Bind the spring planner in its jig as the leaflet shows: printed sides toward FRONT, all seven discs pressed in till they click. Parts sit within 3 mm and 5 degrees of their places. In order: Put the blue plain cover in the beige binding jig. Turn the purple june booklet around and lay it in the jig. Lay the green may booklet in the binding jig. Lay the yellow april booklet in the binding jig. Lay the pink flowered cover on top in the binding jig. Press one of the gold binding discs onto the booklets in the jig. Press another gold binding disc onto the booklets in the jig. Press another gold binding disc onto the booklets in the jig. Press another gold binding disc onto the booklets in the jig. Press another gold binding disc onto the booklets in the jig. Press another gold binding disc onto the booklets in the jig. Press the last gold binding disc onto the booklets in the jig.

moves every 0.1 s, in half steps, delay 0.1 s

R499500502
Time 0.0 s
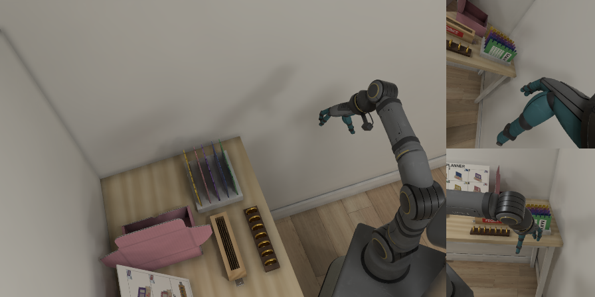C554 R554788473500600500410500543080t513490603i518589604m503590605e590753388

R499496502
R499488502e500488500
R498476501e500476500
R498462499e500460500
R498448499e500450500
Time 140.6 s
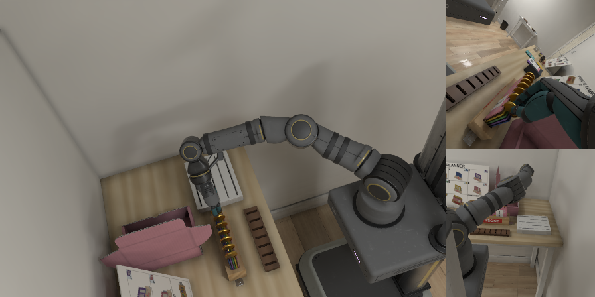C554 R457807416501600496532496405000t514533603i518544605m505544604e523755446

hold
hold
hold
hold
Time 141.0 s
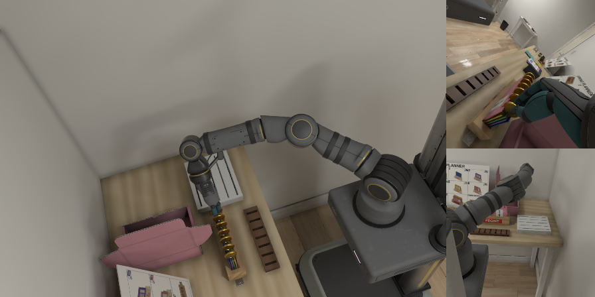C554 R457806416501600496532496405000t514533603i518544605m505544604e523755446

R500504500
R500510500t503526487i498481490m499491495
R500512500t501510497i499493498m500497499
R500510500t500499500i500501500m500501500
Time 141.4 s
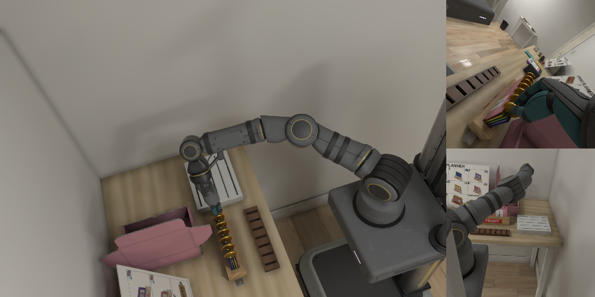C554 R457807416501600496532496405000t514532604i518544605m504544605e523755447

R500506500i500501500m501501500
Rt500499499i500502499m501502499
Rt500499500i500502500m501503500
R501500498t500498499i500502499m501504500
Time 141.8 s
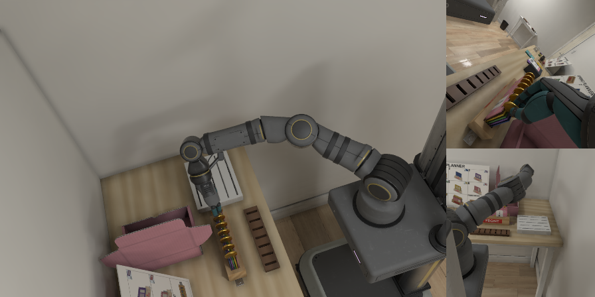C554 R457807416501600496532496405003t514530604i518546605m505545604e523755447

R501482498t499495500i500506500m500509501
R504460499501504498500t499497500i500504500
R512430503498516499500t499492501i500509501m500515502
R518408509496530499500t499488501i500512501m499513501
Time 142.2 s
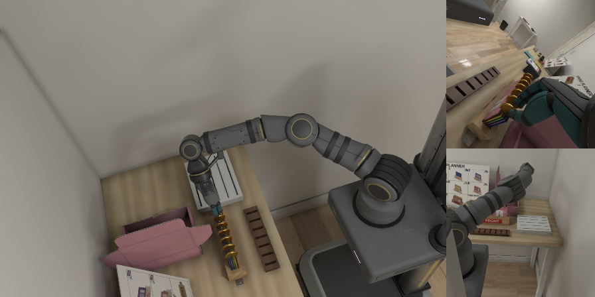C554 R458804416501600496531496405013t514526604i518551605m505553605e524755447

R523402513496538499500t499484501i500516500m499515500
R526406511496540499500t500482500i500518500m499515500e561430535
R523426508496534499500t500481500i500518500m499517500
R517446507496526499500t500481500i500518500m499517500
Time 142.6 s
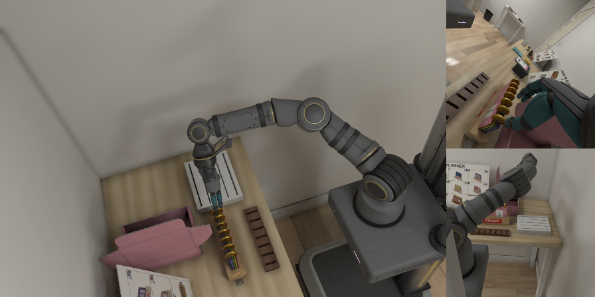C554 R461788418500600494510494401055t513506605i518574606m504574606e533743453

R510468503496516499500t500484498i500513499m500516499
Ri500509498
Rt500496499m500505500
R500498500
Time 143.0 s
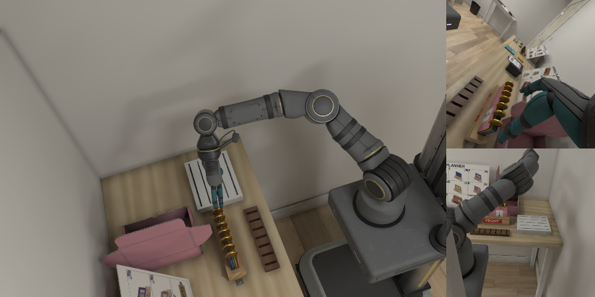C554 R463784418500600493503493400080t513490603i518586605m504589605e537740455

R500498500
hold
hold
hold
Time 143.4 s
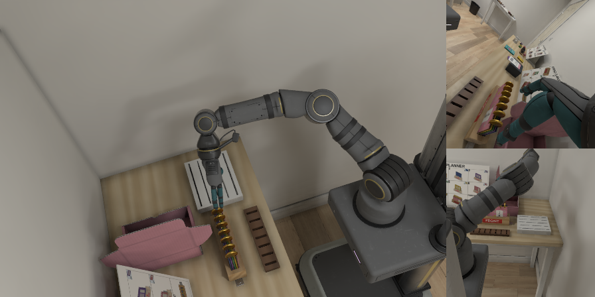C554 R463784418500600493503493400080t512489603i518586605m504590605e537740455

hold
hold
hold
hold
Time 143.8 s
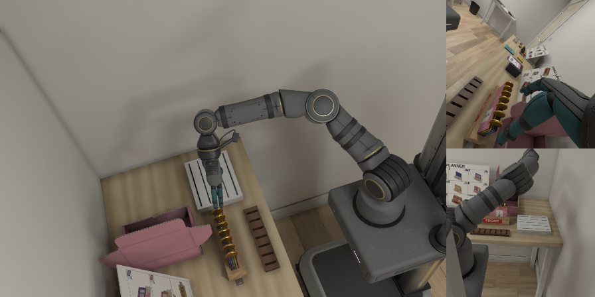C554 R463784418500600493503493400080t512489603i518586605m504590605e537740455

done
